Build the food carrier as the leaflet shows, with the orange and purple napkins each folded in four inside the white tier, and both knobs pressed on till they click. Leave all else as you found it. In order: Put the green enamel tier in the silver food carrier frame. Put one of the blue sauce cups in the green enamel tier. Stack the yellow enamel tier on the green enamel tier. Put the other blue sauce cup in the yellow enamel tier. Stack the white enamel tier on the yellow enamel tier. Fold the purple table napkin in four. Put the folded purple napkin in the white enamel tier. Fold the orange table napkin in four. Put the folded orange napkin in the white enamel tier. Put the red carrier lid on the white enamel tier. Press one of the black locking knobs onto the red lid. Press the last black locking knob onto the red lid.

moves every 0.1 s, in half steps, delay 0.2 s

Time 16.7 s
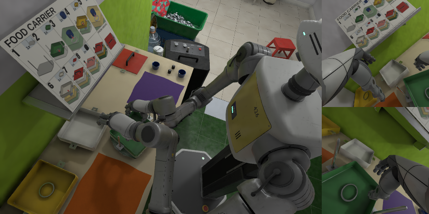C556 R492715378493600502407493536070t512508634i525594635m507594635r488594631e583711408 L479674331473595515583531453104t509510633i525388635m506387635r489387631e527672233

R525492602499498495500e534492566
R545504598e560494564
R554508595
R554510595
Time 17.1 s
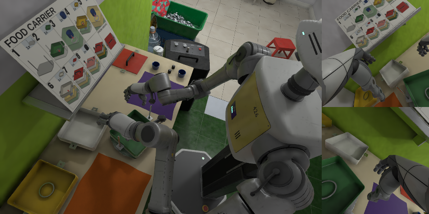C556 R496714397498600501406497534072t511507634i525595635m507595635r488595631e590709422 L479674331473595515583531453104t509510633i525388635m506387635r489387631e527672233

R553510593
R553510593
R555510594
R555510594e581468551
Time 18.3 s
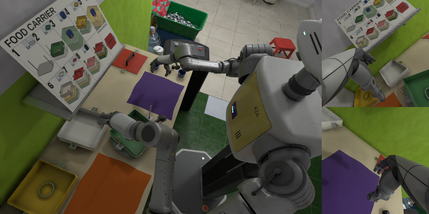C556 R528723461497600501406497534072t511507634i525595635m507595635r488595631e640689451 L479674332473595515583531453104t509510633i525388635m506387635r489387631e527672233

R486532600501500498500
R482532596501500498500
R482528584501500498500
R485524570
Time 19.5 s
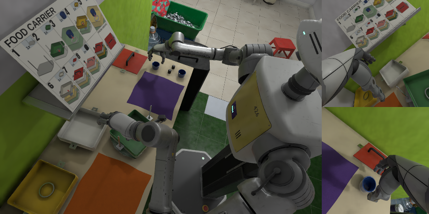C556 R523735497500600500406500533072t511507634i525595635m507595635r488595631e631680463 L479674332473595515583531453104t509510633i525388635m506387635r489387631e527672233

hold
R501496494
hold
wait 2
R502514497501502498500
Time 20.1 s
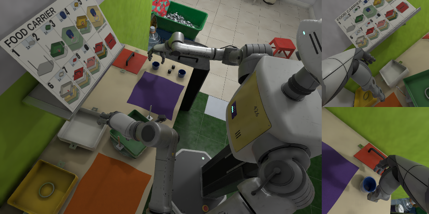C556 R522735496500600500406500533072t511507634i525595635m507595635r488595631e631680463 L479674332473595515583531453104t509510633i525388635m506387635r489387631e527672233

R502530497
R502536497
R502536497
R501526498
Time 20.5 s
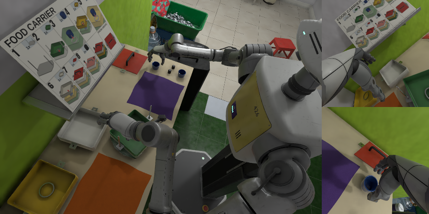C556 R523739496501600500406501534072t511507634i525595635m507595635r488595631e630683461 L479674332473595515583531453104t509510633i525388635m506387635r489387631e527672233

R503516499502500501500
hold
R502500497
hold
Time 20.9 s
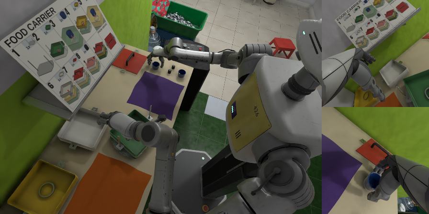C556 R523745496500600500406500534072t511507634i525595635m507595635r488595631e629685459 L479674332473595515583531453104t509510633i525388635m506387635r489387631e527672233

Rt501504500i500495500m500496500r500496500
Rt501505500i500493500m500495500r500495500
Rt501505500m500495500r500495500
Rt501504500i500494500m500495500r500495500
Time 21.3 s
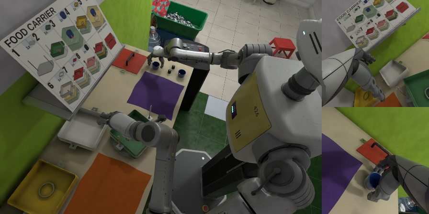C556 R522745496500600500406500534068t512508634i525592635m507593635r488593631e629685459 L479674332473595515583531453104t509510633i525388635m506387635r489387631e527672233

Rt501504500i500495500m500495500r500495500
Rt501504500i500495500m500495500r500495500
Rt501504500i500495500m500495500r500495500
Rt501504500i500496500m500495500r500495500
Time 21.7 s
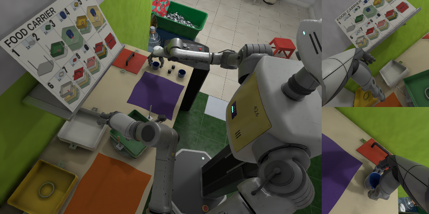C556 R522745496500600500406500534055t513514634i525584635m507586635r488586631e629685459 L479674332473595515583531453104t509510633i525388635m506387635r489387631e527672233

Rt501504500i500496500m500495500r500495500
Rt500499500i500501500m500495500r500495500
Rt500501500i499500500m499500500r500495500
Rt501509499i499497499m500499499
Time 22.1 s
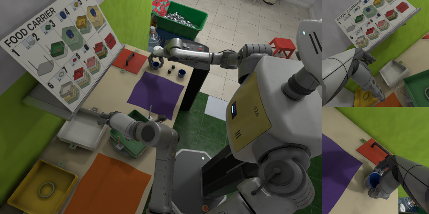C556 R522745496500600500406500534049t513516634i525581635m507581635r488581631e629685459 L479674332473595515583531453104t509510633i525388635m506387635r489387631e527672233

Rt501517498i499492499m500498499
Rt501519497i499490499m500495499
R503488499t501516498
R503474499t501517497i499488498m500493498r500499500
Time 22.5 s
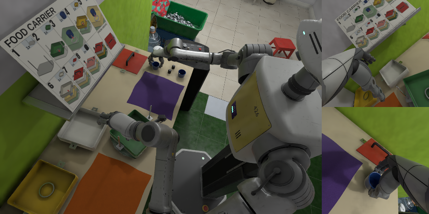C556 R522745496500600500406500534047t513518634i525581635m507582635r488577631e629685459 L479674332473595515583531453104t509510633i525388635m506387635r489387631e527672233

R501462498t501517497
R500454496t501517497m500494499
R501456498t501517497
R501466498t500517497
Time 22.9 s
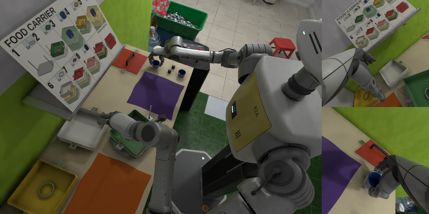C556 R523739496500600500406500534046t513519634i525581635m506580635r488576631e630682461 L479674332473595515583531453104t509510633i525388635m506387635r489387631e527672233

R502480497t500517497m500496499
Rt500516497
Rt500516497
Rt500516497
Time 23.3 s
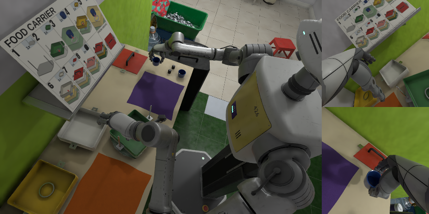C556 R523734496500600500406500534045t513519634i525581635m506579635r488576631e631680463 L479674332473595515583531453104t509510633i525388635m506387635r489387631e527672233

Rt500516497
R500496484t500516497
R496492459t500516497
R493490429t500516497
R491488407t500516497
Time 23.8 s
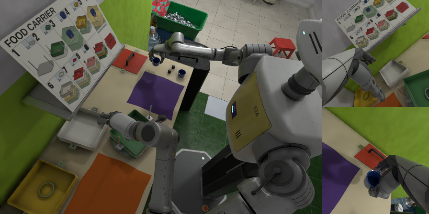C556 R522733492500600500406500534045t513519634i525581635m506579635r488576631e631682461 L479674332473595515583531453104t509510633i525388635m506387635r489387631e527672233

R489486399t500516497
R486486395497500501500t500516497
R484488396t500516497
R480488398t499516497
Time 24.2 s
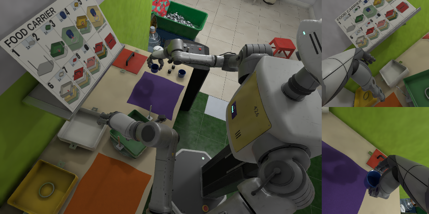C556 R519731470500600500406500534045t513519634i525581635m506579635r488576631e631689454 L479674331473595515583531453104t509510633i525388635m506387635r489387631e527672233

R477488399t499516497
R474488400t499516497m500497499
R472488401t499516497
R470488400t499516497
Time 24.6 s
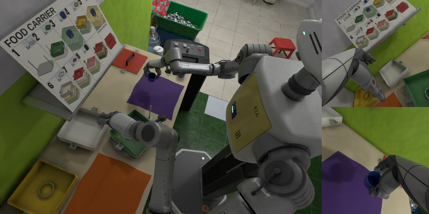C556 R514729448500600500406500534045t513519634i525581635m506579635r488576631e624697446 L479674332473595515583531453104t509510633i525388635m506387635r489387631e527672233

R470488400t499516497
R472488401t499516498
R472488401t499516498i499488498
R470488400498498499500t499516497
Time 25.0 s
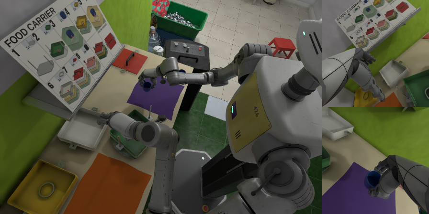C556 R507727426500600500406500534045t513519634i525581635m506579635r488576631e613705436 L479674332473595515583531453104t509510633i525388635m506387635r489387631e527672233

R469488401t499516497
R469490401t499516497e439516449
R471490402t499516497e440512447
R471488402t499516497e442512441
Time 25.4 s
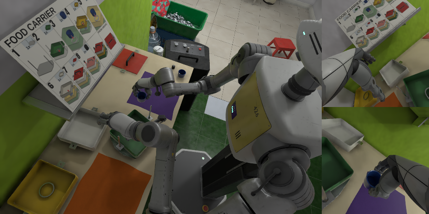C556 R500725404500600499406501534045t513519634i525581635m506579635r488576631e599709424 L479674331473595515583531453104t509510633i525388635m506387635r489387631e527672233

R474492400t499516497e445510439
R479500400499500502500t498516497
R489514403t498516497e467502458
R503532407t498516497e478500478
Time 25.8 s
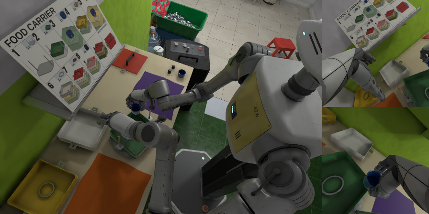C556 R494724383500600499406500534045t513519634i525581635m506579635r488576631e588711411 L479674331473595515583531453104t509510633i525388635m506387635r489387631e527672233

R512544419497498501500t498516497e488500489
R518546437t498516497e494498499
R516536456t498516497e498500499
R512524470t498516497m501497500e501502491
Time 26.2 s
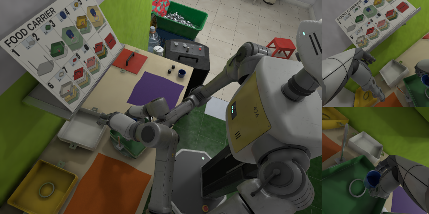C556 R495732364500600499406500533045t513519634i525581635m506579635r488576631e585711408 L479674331473595515583531453104t509510633i525388635m506387635r489387631e527672233

R510514483t498516497
Rt498516497
Rt498516497m500497499
R501498503t498516497
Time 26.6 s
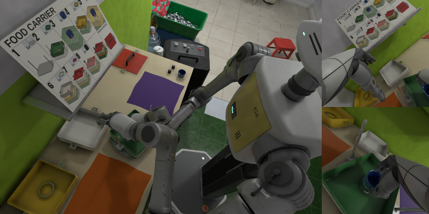C556 R497736360500600498406500533045t513519634i525581635m507579635r488576631e586712406 L479674331473595515583531453104t509510633i525388635m506387635r489387631e527672233

Rt498516497
Rt498516497
Rt498516497
R502498504t498516497
Rt498516497
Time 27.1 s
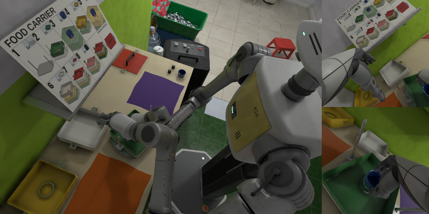C556 R496736360500600498406500533045t513519634i525581635m507579635r488576631e586712406 L479674331473595515583531453104t509510633i525388635m506387635r489387631e527672233

Rt498516497
R502500501t498516497
Rt498516497
R502500501t498516497
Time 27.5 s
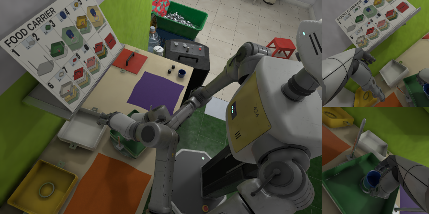C556 R497736360500600498406500533045t513519634i525581635m507579635r488576631e586712407 L479674331473595515583531453104t509510633i525388635m506387635r489387631e527672233

R502510501502502497500t498516497
R502520501505502496500t498516497
R502522501t498516497
R502518501t498516497
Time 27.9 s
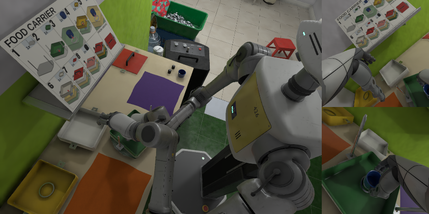C556 R497739361502600500406502534045t513519634i525581635m507579635r488576631e586712406 L479674331473595515583531453104t509510633i525388635m506387635r489387631e527672233

R499508502t498516497
R498502503t498516497
R501498505t498516497
R507498504t498516497
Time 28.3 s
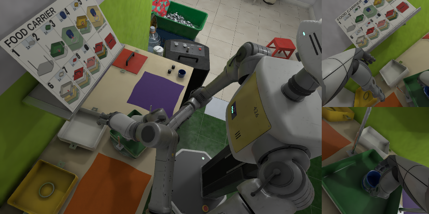C556 R496742361502600500406502534045t513519634i525581635m507579635r488576631e586712406 L479674331473595515583531453104t509510633i525388635m506387635r489387631e527672233

R510500499t498516497
R508500493t498516497
R500498493t498516497
R494500494t498516497
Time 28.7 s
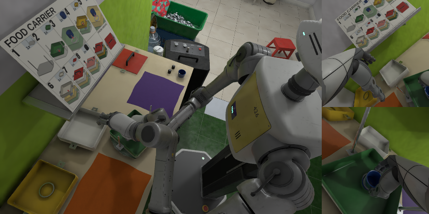C556 R497742361502600500406501534045t513519634i525581635m507579635r488576631e587712406 L479674331473595515583531453104t509510633i525388635m506387635r489387631e527672233

R497500501t498516497
R502500504t498516497
R504500505t498516497
Rt498516497
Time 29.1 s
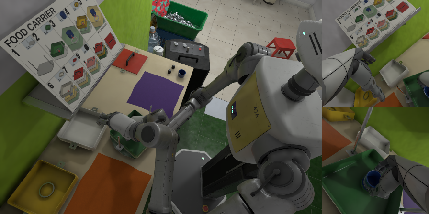C556 R496742360502600500406502534045t513519634i525581635m507579635r488576631e587712406 L479674331473595515583531453104t509510633i525388635m506387635r489387631e527672233

Rt498516497
Rt498516497
Rt498516497
Rt498516497 Le517536523
Rt498516497 Le535572552
Rt498516497 Le542582568
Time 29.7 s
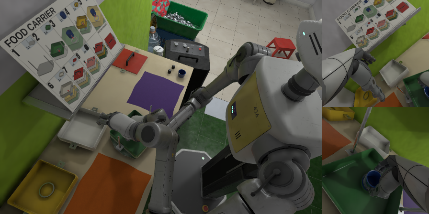C556 R497742361502600500406501534045t513519634i525581635m507579635r488576631e587712406 L479674331473595515583531453104t509510633i525388635m506387635r489387631e528675235

Rt498516497 Le544576576
Rt498516497 Le544568580
Rt498516497 Le545560586
Rt498516497 Le546554593
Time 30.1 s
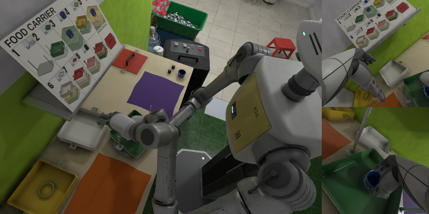C556 R497742361502600500406501534045t513519634i525581635m507579635r488576631e587712406 L479674331474595516583531453104t509510633i525388635m506387635r489387631e538692251

Rt498516497 Le545544598
Rt498516497 Le534530577
Rt498516497
Rt498516497
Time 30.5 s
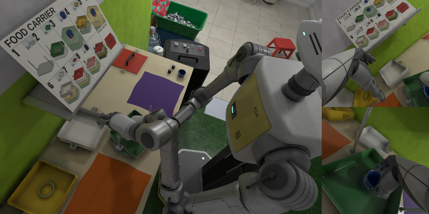C556 R497742361502600500406501534045t513519634i525581635m507579635r488576631e587712406 L479674331474595516583531453104t509510633i525388635m506387635r489387631e548701270

Rt498516497
Rt498516497
Rt498514498i498489498
Rt499506499i499495499m500499500
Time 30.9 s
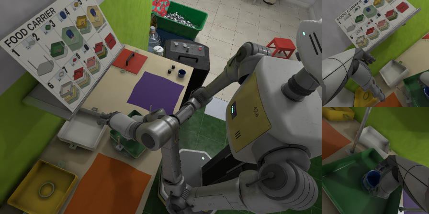C556 R497742361502600500406501534045t513519634i525581635m507579635r488576631e587712406 L479674331473595515583531453104t509510633i525388635m506387635r489387631e548701270

Rt500499500i501500500m500501500
Ri500501500r500501500
Ri500501500m500501500
Rt500499500i500501500m500501500r500502500
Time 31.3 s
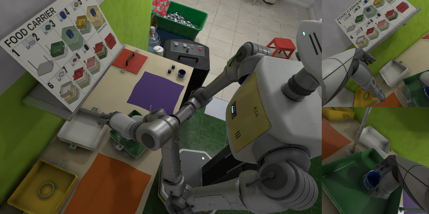C556 R497742361502600500406501534048t513517634i526582635m507580635r488576631e587712406 L479674331473595515583531453104t509510633i525388635m506387635r489387631e548701270

Ri500502500m500502500r500503500
Rt499495500i500506500m500506500r500507500
Rt499493500i499508500m500509500r500513500
Rt499495500i499505500r500512500
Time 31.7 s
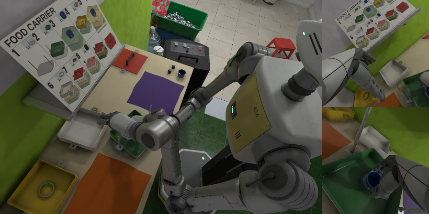C556 R497742361502600500406501534055t513515634i525587636m507585635r488581631e587712406 L479674331473595515583531453104t509510633i525388635m506387635r489387631e548701270

hold
hold
Rm499500500 Lt500499500i500501500m500501500r500501500
R502484501t500497500i500503500m499504500r500503500 L494508490t501496501i500504501m500504500r500504500e502498480
